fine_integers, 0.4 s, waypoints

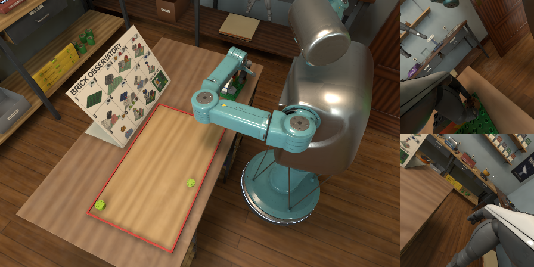R 419 -420 204, 0 0 -100, 98 -20 0, 96, tips 15 -12 123, 21 106 124, 4 106 125. L 386 -153 33, 0 0 -100, 9 100 0, 15, tips 15 -26 124, 15 -67 125, 7 -45 63. Base. Camera 229 743 888, 21 -51 -83, -92 -40 1
41925,-42023,20425,-24304,-19870,-26,9600,1504,-1201,12308,2122,10564,12425,404,10633,12533,38613,-15257,3278,1374,31359,9,1475,1509,-2603,12428,1501,-6687,12531,661,-4469,6295,0,0,0

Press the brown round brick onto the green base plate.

41929,-42025,20421,-24303,-19871,-25,9600,1500,-1198,12308,2123,10560,12426,403,10630,12534,38561,-15226,2710,1366,31354,7,56,1627,-4441,11947,1767,-4895,12015,660,-4424,6320,2,3,0
